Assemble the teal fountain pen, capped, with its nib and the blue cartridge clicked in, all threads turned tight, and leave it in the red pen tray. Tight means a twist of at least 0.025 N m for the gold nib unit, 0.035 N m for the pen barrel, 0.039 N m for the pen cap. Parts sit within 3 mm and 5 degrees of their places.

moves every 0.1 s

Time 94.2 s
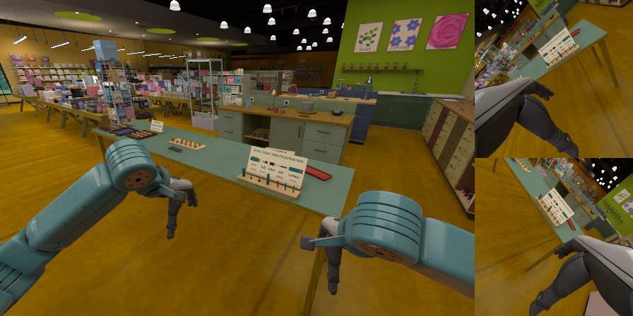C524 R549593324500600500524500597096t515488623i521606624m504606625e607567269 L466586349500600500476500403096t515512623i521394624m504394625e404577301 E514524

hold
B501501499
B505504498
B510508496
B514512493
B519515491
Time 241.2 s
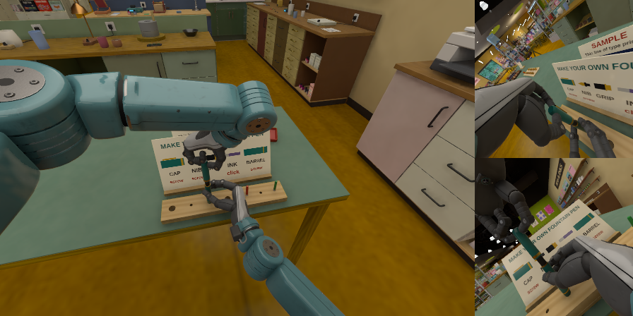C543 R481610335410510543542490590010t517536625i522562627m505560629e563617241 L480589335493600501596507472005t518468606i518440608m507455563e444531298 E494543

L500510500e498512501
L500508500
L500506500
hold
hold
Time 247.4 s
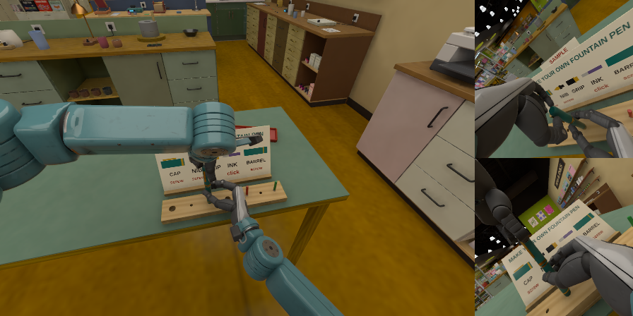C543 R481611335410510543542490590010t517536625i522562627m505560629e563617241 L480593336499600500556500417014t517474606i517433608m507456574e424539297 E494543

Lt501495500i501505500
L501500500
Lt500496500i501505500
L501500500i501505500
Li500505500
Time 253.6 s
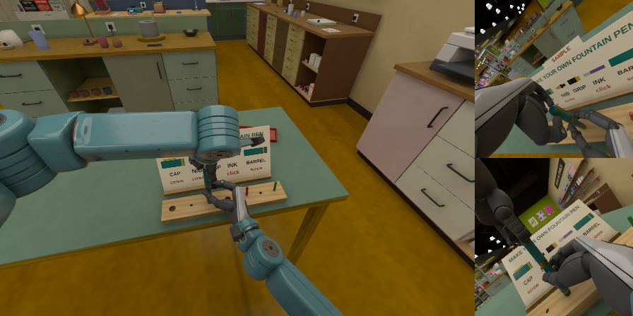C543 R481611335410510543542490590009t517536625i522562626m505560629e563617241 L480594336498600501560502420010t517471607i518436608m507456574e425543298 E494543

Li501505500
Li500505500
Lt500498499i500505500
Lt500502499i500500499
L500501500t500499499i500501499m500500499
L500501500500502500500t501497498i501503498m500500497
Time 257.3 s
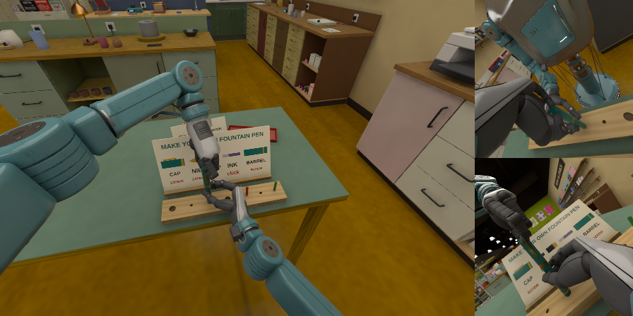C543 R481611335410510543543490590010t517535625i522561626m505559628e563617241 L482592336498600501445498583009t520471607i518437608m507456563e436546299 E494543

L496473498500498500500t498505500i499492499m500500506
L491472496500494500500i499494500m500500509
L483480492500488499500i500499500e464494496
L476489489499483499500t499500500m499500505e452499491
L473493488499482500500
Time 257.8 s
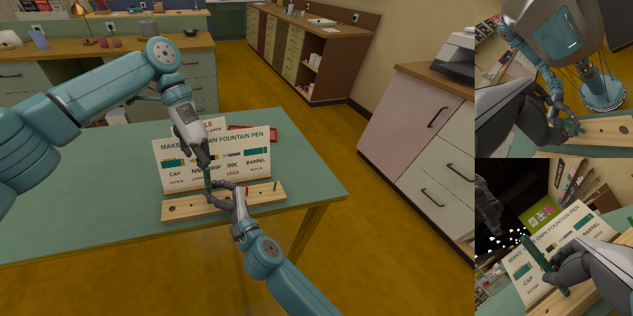C543 R481611335410510543542490590009t517536625i522561626m505559629e563617241 L475581333498600501432498573018t518476607i517430608m507456572e422542297 E494543

L473494488500482500500m500500502
L474494487500482499500m500500501
R500497500 L473493487499481499500
R500490500 L472493488499481499500
R500481500 L473493488500482500500e463498474
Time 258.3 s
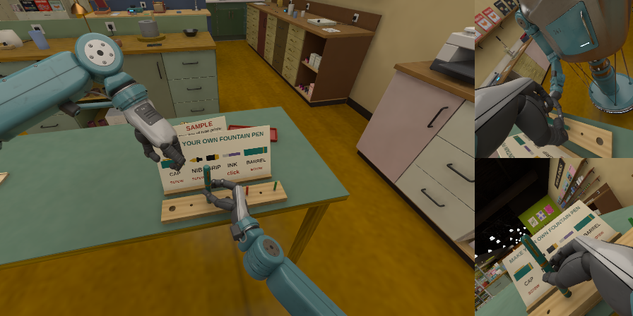C543 R482609335410510543542490590009t517536625i522561626m505559629e564616242 L460577326499600500411499545017t517476607i517431608m506457574e399544286 E494543

R500472500e517495524 L473494487500482500500e466496473
R503469500501498501500e521493527 L473494487500481500500e468497472
R508472501504494503500 L473494488500481499500e470498470
R512475503508490505500 L473494488500482499500
R516475505510487505500 L473493488499482499500
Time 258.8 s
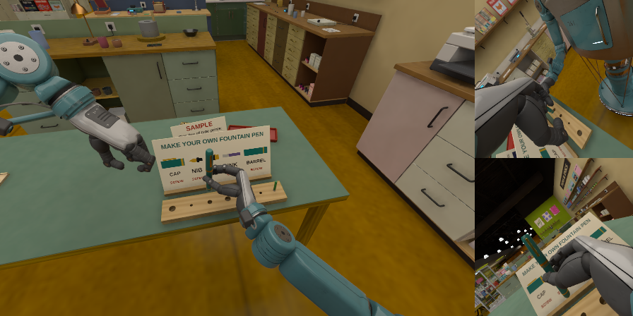C543 R484594335407504536536486592009t517536625i522561626m505559629e575613253 L446574320499600501401499512017t517476607i517431608m506457574e382542271 E494543

R517476506510485503500 L473493488499482500500
R517477508509484500500 L473493488500482500500
R517477509508483496500 L474494488500482500500
R516479510507484493500 L475494488500483500500
R516481512506486491500 L478495490500485500500
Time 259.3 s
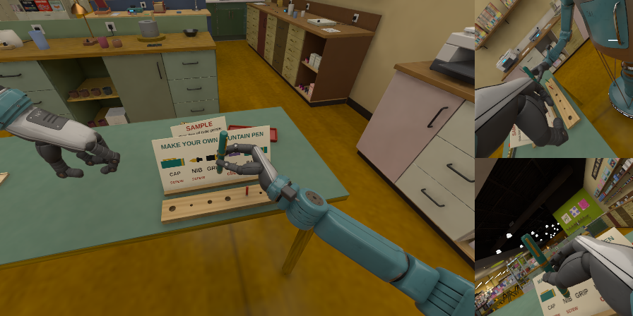C543 R493582338400503508507471595009t517536625i522561626m505559629e595599269 L432570313500600500402500479017t517476607i517431608m506457574e371541253 E494543

R514483513505487488500 L484496493500489500500
R513485514505488486500 L490498496499493500500
R513486516504490484500
R512488516504492483500e515442526 L499500500
R510489516503494482500e509444522
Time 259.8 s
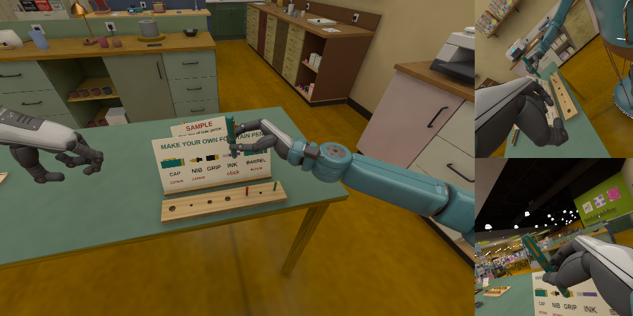C543 R500575345405529490479465591009t517536625i522561626m505559629e608570286 L427569311500600500405500468017t517476607i517431608m506457574e369541248 E494543

R508491515503495481500e504443520
R509491517502497481500e500442517
R508492517502498481500e495444514
R507494516502499481500e490446512
R506495516502500481500e486447510
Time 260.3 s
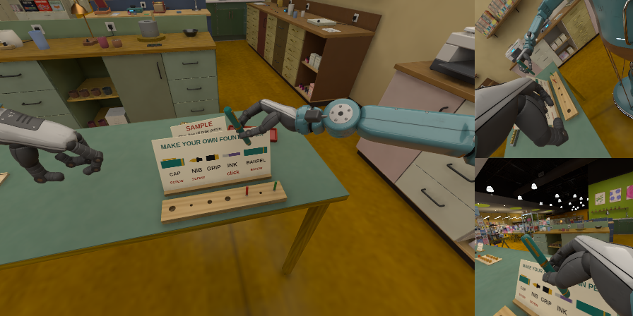C543 R505573354421560486463472589009t517536625i522561626m505559629e607541294 L427569311500600499405499468017t517476607i517431608m506457574e369540248 E494543

R506495517502501481500e481449509
R505496517502502481500
R505496517502503481500
R504498516501503480500
R504498516501504481500
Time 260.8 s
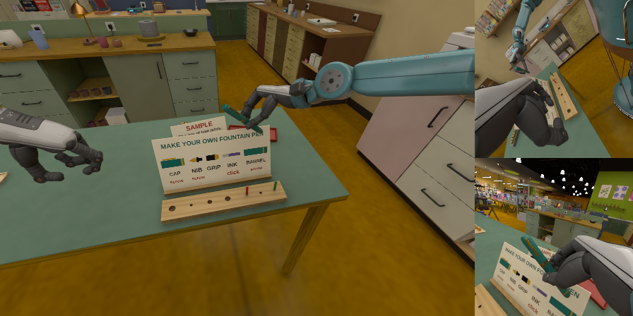C543 R509572363446584490458484589009t517536625i522561626m505559629e595517298 L427569311500600499405499468017t517476607i517431608m506457574e369540248 E494543

R504499516501505481500e471473503 L500500500
R503499516500507482500e472482504
R503500515500508482500e473488505
R503500515500508482500e473493506
R502500516500509483500e475498506
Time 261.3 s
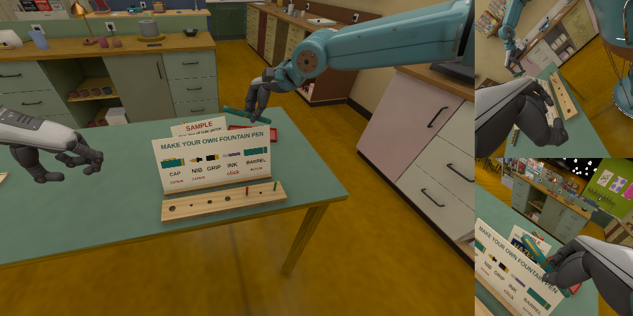C543 R512572371476597495467497594009t517536625i522561626m505559629e581508300 L427569311500600499405499468017t517476607i517431608m506457574e369540248 E494543

R502501515499511485500e474503508
R502501514498513487500e475506508
R502502513497514488500e474510509
R502502514497514488500e471513509
R503502513497513489500e469514509
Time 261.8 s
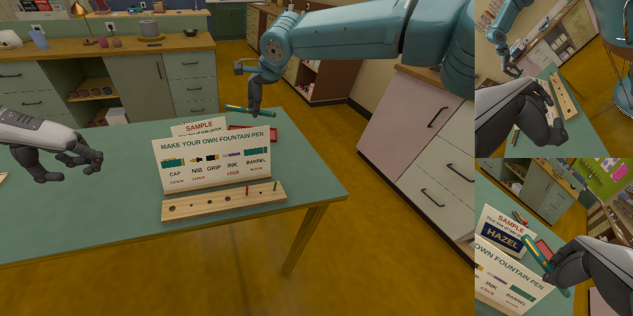C543 R514573379499600493490507599009t517536625i522561626m505559629e567513305 L427569311500600499405499468017t517476607i517431608m506457574e369540248 E494543

R502501511497512490500e471513505
R501501508498509492500e477512503
R501500505499505495500
hold
hold
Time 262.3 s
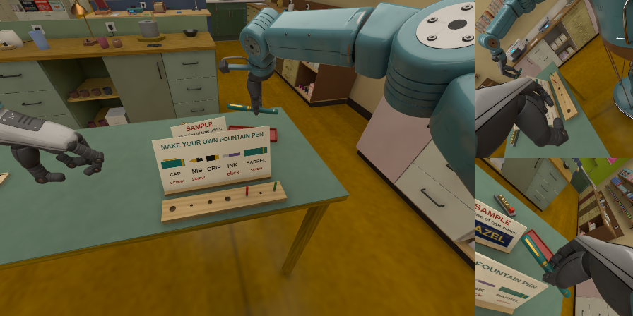C543 R516574383510599488505511599009t517536625i522561626m505559629e556518307 L427569311500600499405499468017t517476607i517431608m506457574e369541248 E494543

hold
hold
B502500500
B511497500
B525494500
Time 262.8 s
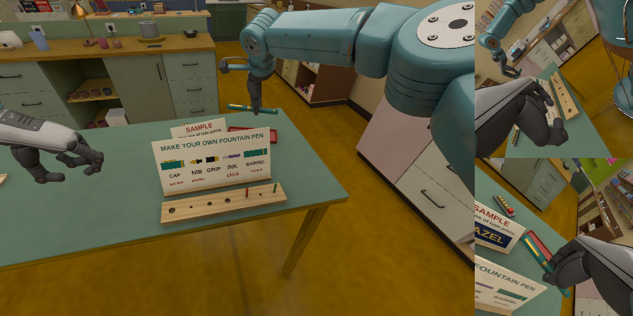C543 R516573383510599489505510599009t517536625i522561626m505559629e556518307 L427569311500600500405500468017t517476607i517431608m506457574e369541248 E494543

B539491500
B549488500
B555487500
R500500500 B556487500
B552487500
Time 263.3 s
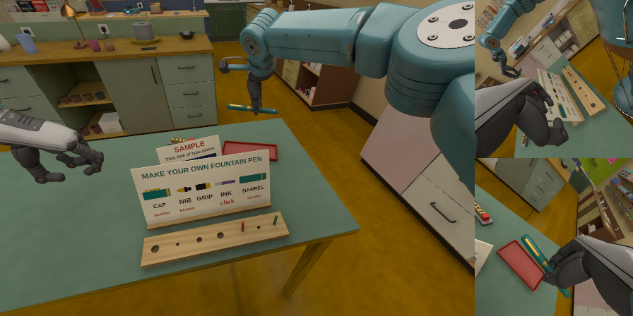C543 R516574383510599489505511599009t517536625i522561626m505559629e556518304 L427569311500600499405499468017t517476607i517431608m506457574e368541244 E494543

B544489500
B533492500
B519496500
hold
hold
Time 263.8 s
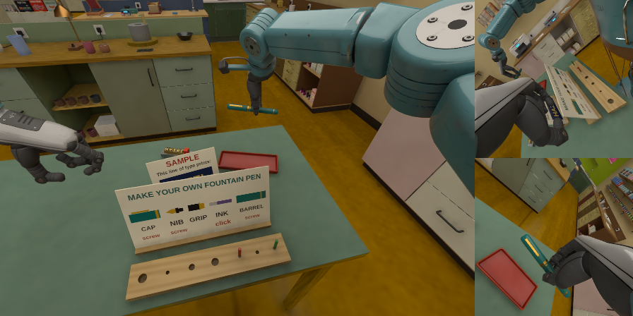C543 R516574383510599488505511599009t517536625i522561626m505559629e556518307 L427569311500600499405499468017t517476607i517431608m506457574e369541248 E494543

hold
hold
hold
hold
hold
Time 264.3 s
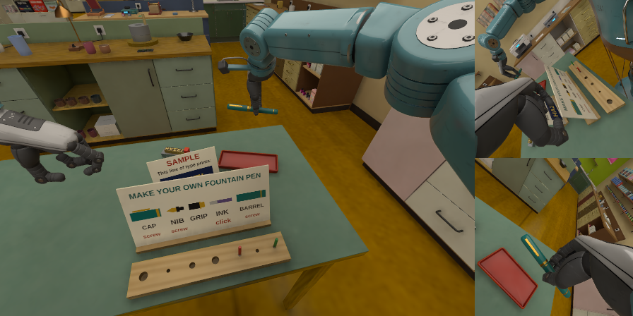C543 R516574383510599489505511599009t517536625i522561626m505559629e556518307 L427569311500600499405499468017t517476607i517431608m506457574e369541248 E494543

R500506500
R501516500500499500500
R501528500500498499500e506517505 Le500500500
R501537500500498499500e505522506
R502546500500498499500e502523506
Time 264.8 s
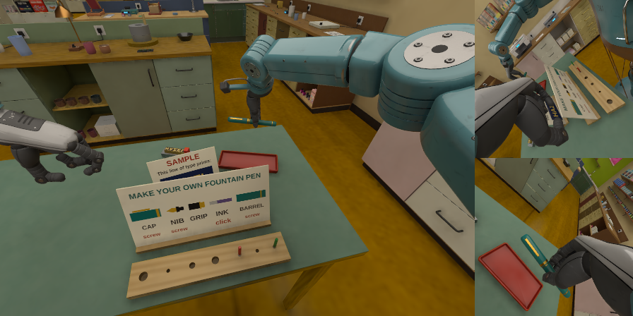C543 R516587383511599489502511599009t517536625i522561626m505559629e558524309 L427569311500600499405499468017t517476607i517431608m506457574e369541248 E494543

R502549500500498499500e501525505
R502548500500498499500e502530504
R502546500500498499500e500529503
R501541500
R500536500
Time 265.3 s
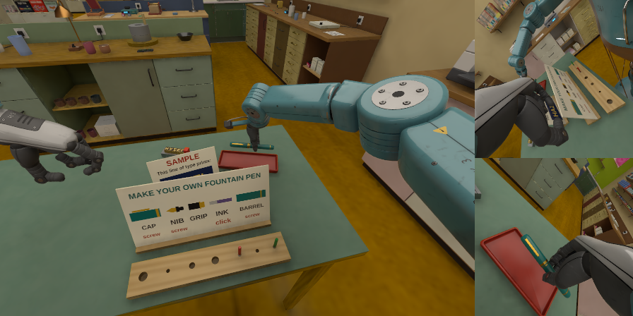C543 R517611382513599489500511599009t517536625i522561626m505559629e557538310 L427569311500600499405499468017t517476607i517431608m506457574e369541248 E494543

R500532500
R500531500
R500524500
R500515500
R500509500
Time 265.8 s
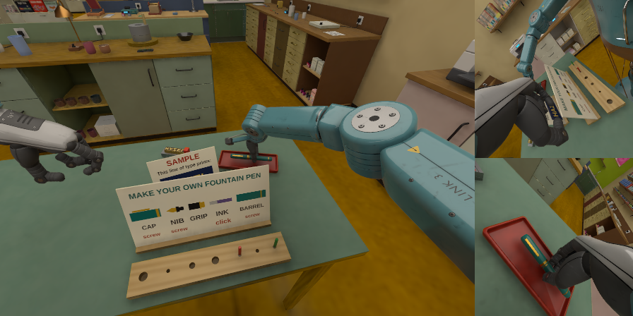C543 R517624382513599489500511599009t517536625i522561626m505559629e555548310 L427569311500600499405499468017t517476607i517431608m506457574e369540248 E494543

R500506500
R500504500
hold
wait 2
Rt500507498i500497499m500496498
Rt500501500i500499500m500499500
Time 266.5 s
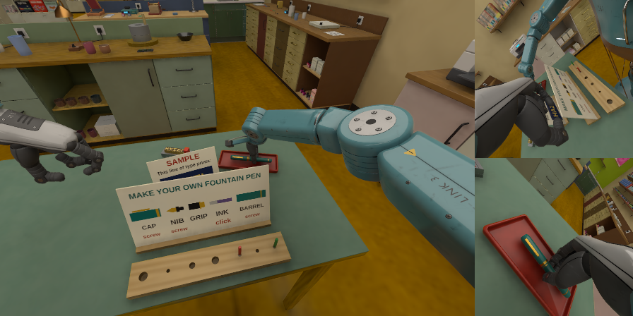C543 R517625383513599489500511599010t517536625i522562626m505559629e554549310 L427569311500600499405499468017t517476607i517431608m506457574e369541248 E494543

Rt500499500i500501500m500501500
Rt500498500i500502500m500502500
Rt500498500i500502500m500502500
Rt500498500i500503500m500503500
Rt499493499i500506499m500508498
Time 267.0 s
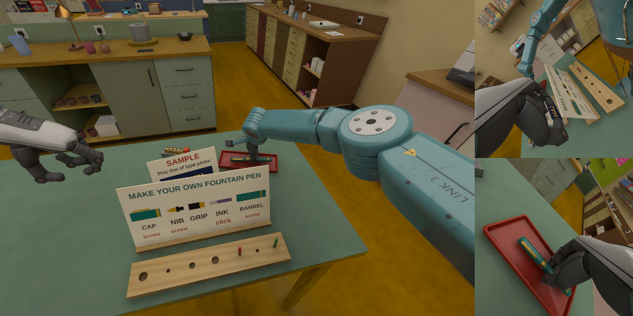C543 R517625383513599489500511599016t517533625i522564627m505562629e554549310 L427569311500600499405499468017t517476607i517431608m506457574e369541248 E494543

Rt498492499m500508497
Rt498494499i500503499m499505497
hold
Ri499499500m499499499
hold
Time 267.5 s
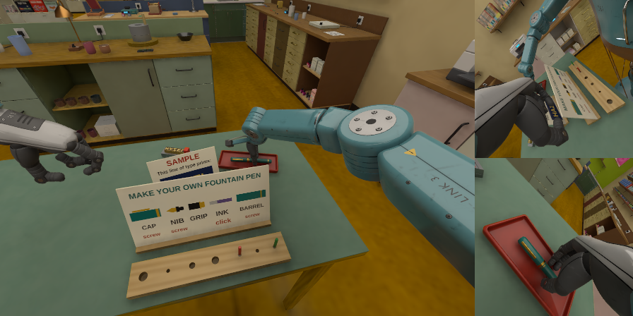C543 R517625383513599489500511599028t515526624i521569625m504569625e554549310 L427569311500600499405499468017t517476607i517431608m506457574e369541248 E494543

R500497500
R500490500
R500480500
R500470500e506478501
R500462499e507473501
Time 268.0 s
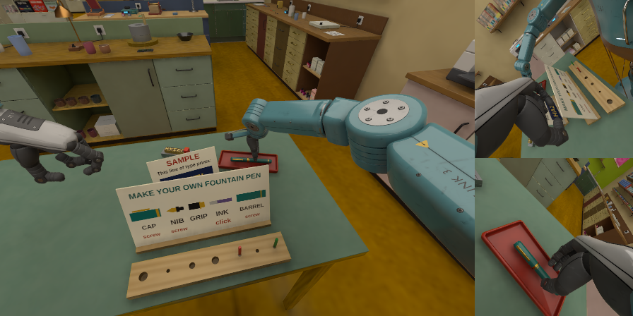C543 R517617383513599489500511599028t515525624i521568626m504568625e556543310 L427569311500600499405500468017t517476607i517431608m506457574e369541248 E494543

R501459498e509473500
R503457497e511473499
R505453495e513471498
R505451493e515470495
R505451492e513473495
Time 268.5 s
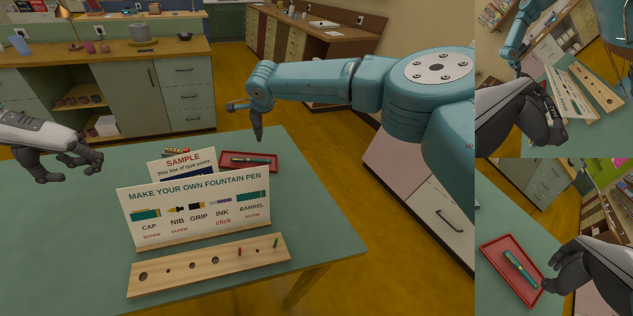C543 R519593380513599489500511599028t515525624i521568626m504568625e563528309 L427569311500600499405500468017t517476607i517431608m506457574e369541248 E494543

R506454493e511474494
R505457494
R504464495
R503476496
R502486498
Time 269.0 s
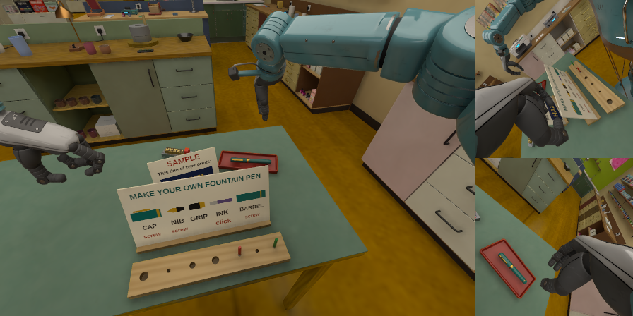C543 R521574378513599489499511599028t515525624i521568626m504568625e567518307 L427570311500600499405500468017t517476607i517431608m506457574e369541248 E494543

hold
hold
hold
hold
hold
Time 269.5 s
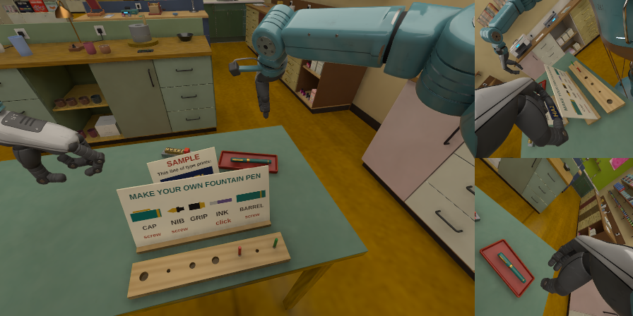C543 R521572377513599489500511599028t515525624i521568626m504568625e567518307 L427570311500600499405499468017t517476607i517431608m506457574e369541248 E494543

hold
hold
hold
hold
